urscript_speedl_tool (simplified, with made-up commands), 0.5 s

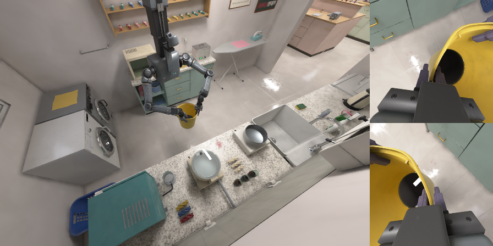R -10 1230 866, 41 91 4, -13 10 -99, 17. L 121 1230 960, -17 91 -37, -97 -10 20, 17. Base. Camera 2045, -2 83 56, 100 3 0

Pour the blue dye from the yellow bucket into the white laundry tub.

right: speedl(in_tool([0.000, -0.001, -0.001, 0.00, 0.00, 0.00]), a=5)
right: rq_move(255)
left: speedl(in_tool([0.000, 0.001, -0.003, 0.00, 0.00, 0.00]), a=5)
left: rq_move(254)
set_base([0.000, 0.000, 0.000])
